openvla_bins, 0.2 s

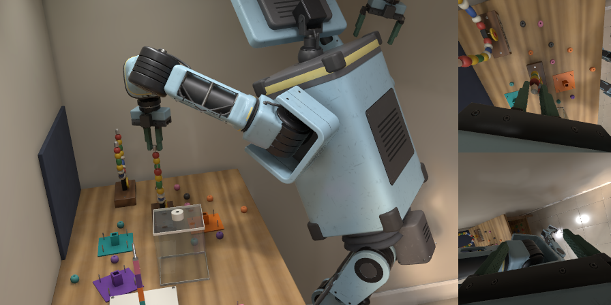R 469 -377 1614, -23 82 53, 97 17 16, 110. L -229 -19 1531, 6 92 38, 96 5 -29, 22. Base. Camera 765, -6 -93 -37

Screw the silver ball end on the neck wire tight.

128 128 128 128 128 128 255 128 129 128 128 121 123 49 128 128 128
